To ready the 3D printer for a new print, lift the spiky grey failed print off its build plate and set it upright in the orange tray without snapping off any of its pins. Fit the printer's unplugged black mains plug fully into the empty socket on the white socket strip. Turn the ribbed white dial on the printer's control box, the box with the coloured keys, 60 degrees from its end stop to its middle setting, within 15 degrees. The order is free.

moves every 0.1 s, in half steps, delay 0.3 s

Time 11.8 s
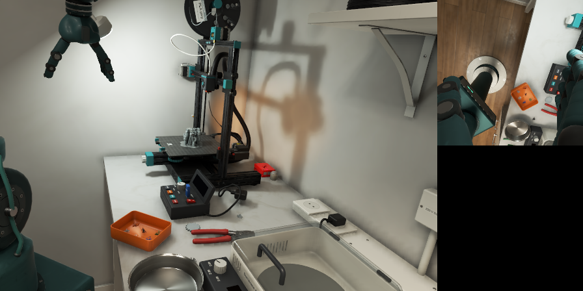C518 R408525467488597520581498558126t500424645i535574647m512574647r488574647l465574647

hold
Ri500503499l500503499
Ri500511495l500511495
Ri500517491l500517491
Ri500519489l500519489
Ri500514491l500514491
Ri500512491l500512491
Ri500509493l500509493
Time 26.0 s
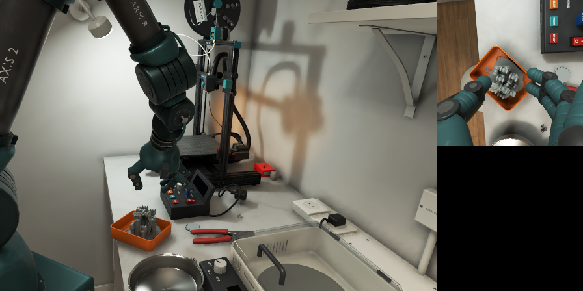C518 R466586438484594529598511519042t500468645i535598634m512529647r488528647l465603629

R514476555464564495500t500503500i500505495m500499500r500499500l500500499
R514480555469566493500t500504500i500504496m500498500r500498500l500499500
R514484553474566490500t500501500i500506495m500501500r500501500l500503498
R514488553478568489500m500501500r500501500l500501500
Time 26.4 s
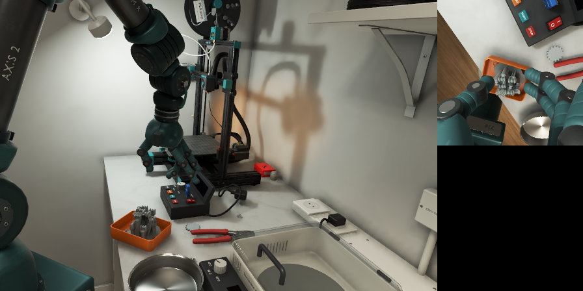C518 R469580450495600506595506470035t500472644i535597634m512525646r488525646l465600630

R514494553483570486500t500499500l500501500
R513496548488570483500
R512500546491570479500
R512502546493568476500
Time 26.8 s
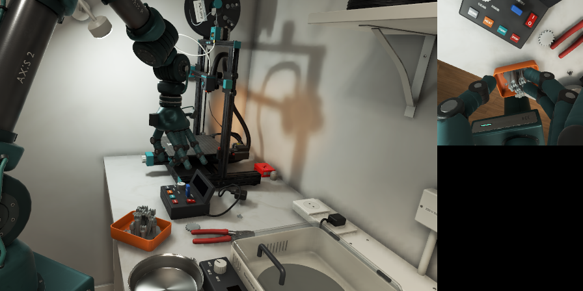C518 R472578461504599490567490426035t500472644i535602630m512526646r488526646l465603629

R512506546496568474500
R512506544496568472500
R512508542496566472500
R511508542498564473500
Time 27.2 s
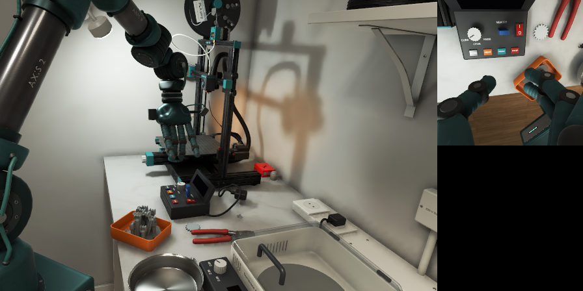C518 R475578470513598483525480405036t500472644i535603629m512526646r488526646l465603629

R509508539498558475500
R508510535497550479500
R508526527498542483500
R506552518499528487500
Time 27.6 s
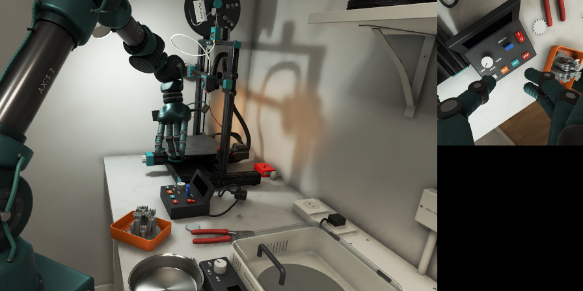C518 R477579478521594473475478406036t500472644i535603629m512526646r488526646l465603629

R503562511500516492500
R501550504
R502530500500502500500
hold
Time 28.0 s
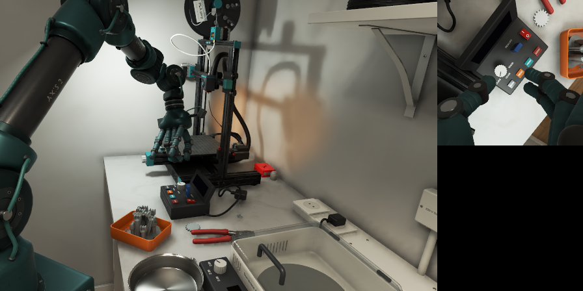C518 R478590483523591466451481415036t500472644i535603629m512526646r488526646l465603629

R500502500
hold
hold
R500514502
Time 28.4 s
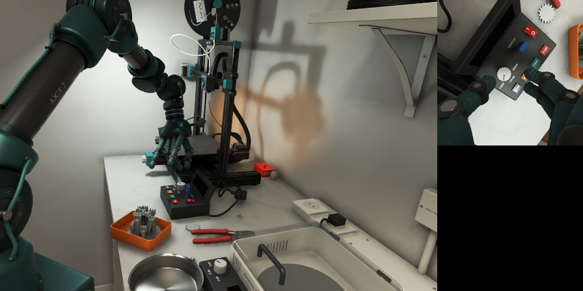C518 R478592483522591466450481415036t500472644i535603629m512526646r488526646l465603629

R499532504
R501542504
R501544502
R500540502
R500534502t500501500m500499500r500499500
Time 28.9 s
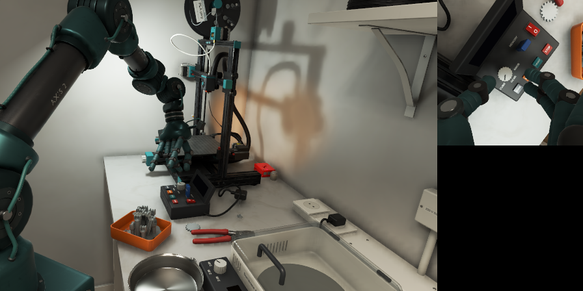C518 R478597483522591466450481415036t500472644i535603629m512526646r488526646l465603629

R500528500t500504500m500496500r500496500
R500524500
R500514500t500504500m500496500r500496500
Rt500504500m500496500r500496500
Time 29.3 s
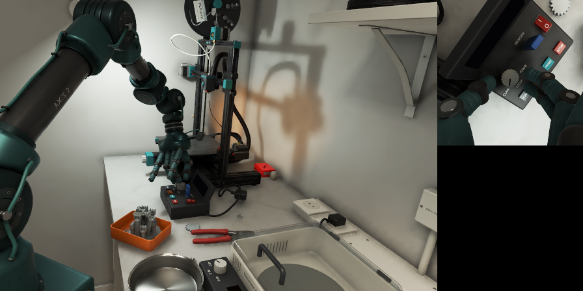C518 R478606484522591466450481415034t500472644i535603629m512525646r488525646l465603629

Rt500504500m500496500r500496500
R500502500t500504500m500496500r500496500
Rt500504500m500496500r500496500
Rt500504500m500501500r500496500
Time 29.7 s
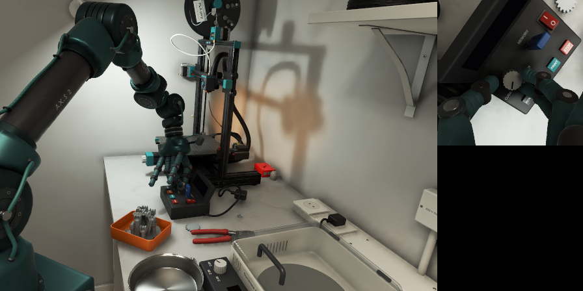C518 R478607484522591466450481415022t500479644i535603629m512519647r488519646l465603629

Rm500501500r500501500
Rt500504501r500501500
hold
Rt500504500
Rt500505498i500499500m500495499r500495499
Rt500518491i500497503m500484494r500484494l500497503
Rt500523488i500494505m500479492r500479492l500494505
R500500500500494500500i500494505r500481492l500492506
R498500500500484500500t500523488i500493506m500484494r500482492l500493505
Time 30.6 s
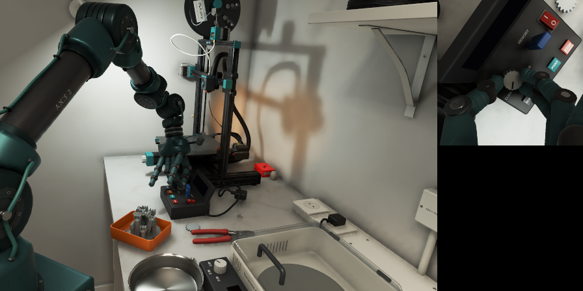C518 R478608484522591466450481415015t500484644i535601630m512517646r488516646l465601630

R498502500500474498500i500493505m500486495l500494505
R499502498502468499500l500493504
R499502498502466500500t500526486i500497502m500483494r500480491l500493504
R500502498500464500500t500529484i500496502m500481493r500477490l500496503
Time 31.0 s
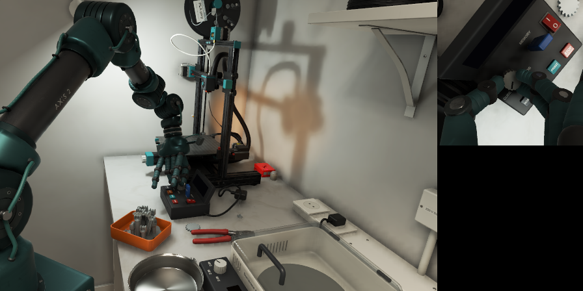C518 R478607484526591468460481411013t500484644i535593637m512515644r488515646l465594636

R500502498500464500500t500532481i500496503m500478491r500475488
R500502498502464500500i500496502
R500502498502464500500i500496502r500474488
R500502498502464500500i500501499
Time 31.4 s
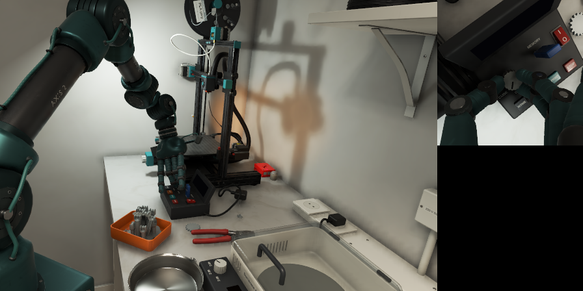C518 R478608484534591476484480403012t500485643i535588641m512515644r488515646l465587642

R500502498502464500500
R500502498502466500500
R502502499502466500500
R502500499501464502500
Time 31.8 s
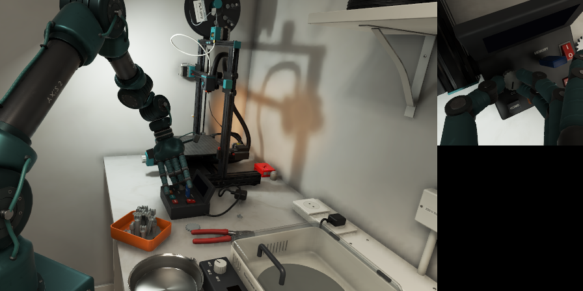C518 R477607483539591486510480403012t500485643i535583644m512515645r488515646l465589640

R502500499501464502500
R502502499502466500500
R502502500502472500500
R504502501502480500500
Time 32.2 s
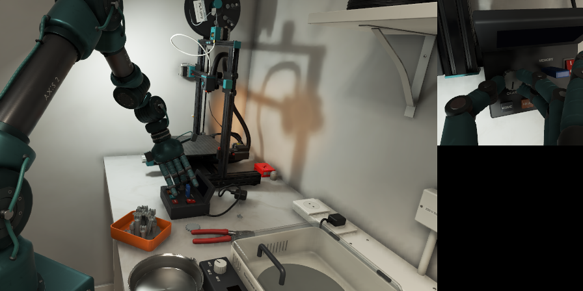C518 R477607483541591497538480410012t500485643i535584643m512515645r488515646l465589640

hold
R503500503501496502500
hold
hold
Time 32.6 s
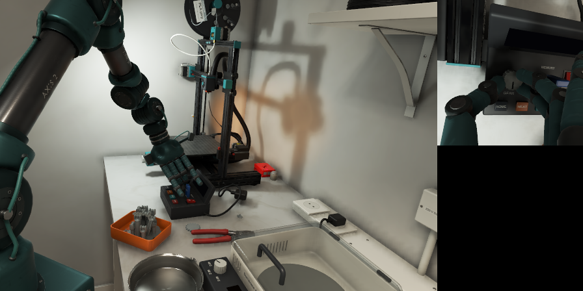C518 R477607483542591502549480415012t500485643i535584643m512515645r488515646l465589640

Rt500524487i500504498m500483494r500480491
Rt500509497i500501499m500494499r500493498
Rt500499500i500499500m500501500r500500501
Ri500499501r500501500
Rt500499500i500497502m500501500
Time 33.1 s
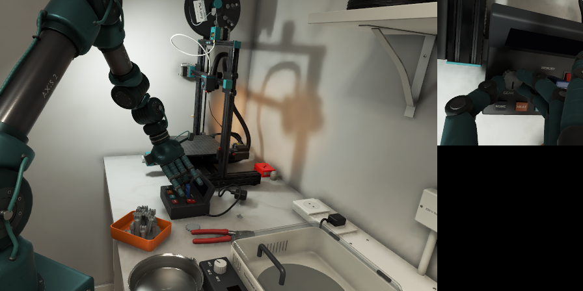C518 R477607483541591503550480415013t500485643i535586642m512515645r488516646l465589640

Rm500502500r500500499
Rt500496500i500503499m500505501r500502500l500502498
Rt500494499i500505497m500507501r500504499
Rt500493499m500507501
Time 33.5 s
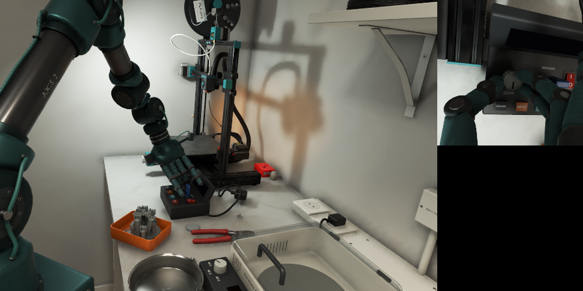C518 R477607483541591503550480415016t500483644i535583644m512516644r488518647l465589640

R502500500t500496500
Rt500498500m500499500r500501500
R500500500m500497500r500500501
Rm500496500
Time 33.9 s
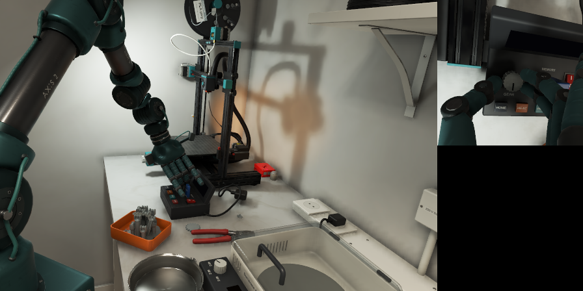C518 R478608483541591503550481415026t500478643i535587641m512523645r488522646l465586642

Rr500499500
hold
R500498500
R500482500t500499501
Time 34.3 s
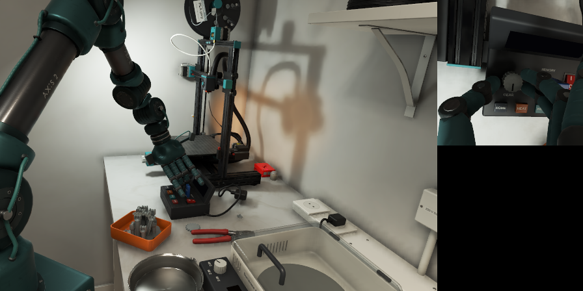C518 R478608483541591503550481415025t500478643i535588641m512519645r488522646l465586642

R500462500t500497500i500505497m500503500r500502500
R500442500t500493501i500506495m500507501r500506501l500512492
R502430500498498500500t500490500i500511492m500511501r500509500l500511492
R511434498494486501500t500490500m500511501r500509500
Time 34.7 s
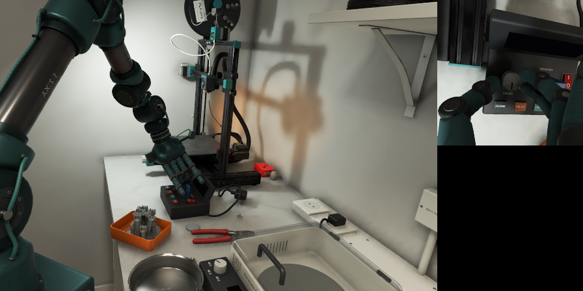C518 R478602483541591503550481415026t500476644i535589640m512520645r488522646l465586642

R523448499490472500500t500492500i500508494l500510491
R535462500487458501500
R543474500483450502500i500504497l500508493
R549478500479442501500i500504496
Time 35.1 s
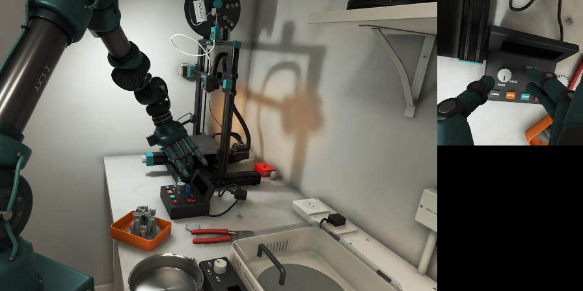C518 R480590483541591504558477422044t500468644i535597634m512530646r488531646l465594636

R553478501477436501500i500504496
R556478499477432501500l500505496
R556480499477432501500i500502498l500502498
R556484499479432501500l500503497
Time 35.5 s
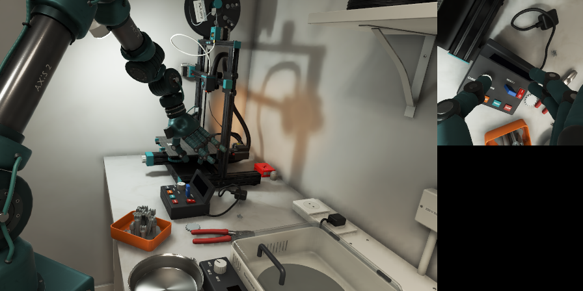C518 R490585483537593507585469457048t500466644i535598633m512532646r488532646l465598633

R558488500478432499500l500504496
R558492500480430497500i500505495l500503498
R556498499480432497500
R556502499481432495500l500504496
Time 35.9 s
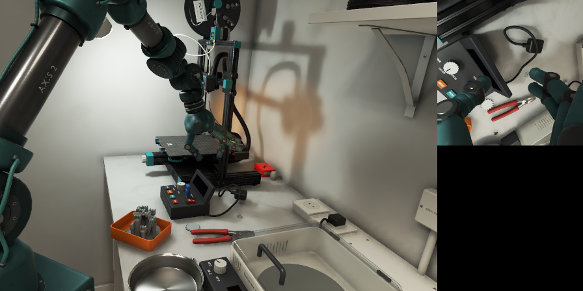C518 R503581483533594509594466510048t500466644i535597634m512532646r488532646l465598633

R553506501483430496500
R556510499483430496500l500502498
R556514499483430496500
R553514501485432494500
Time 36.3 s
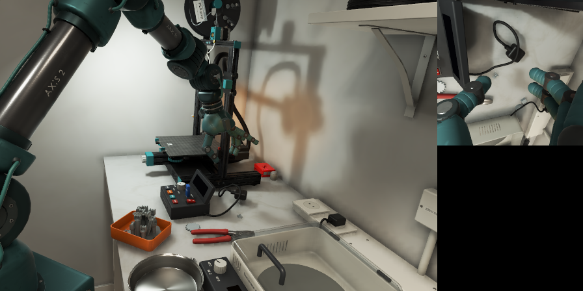C518 R516581483529595512570470565048t500466644i535598633m512532646r488532646l465602629

R551516500487436495500
R543516500489444495500
R537522499489452495500
R527542500492466498500
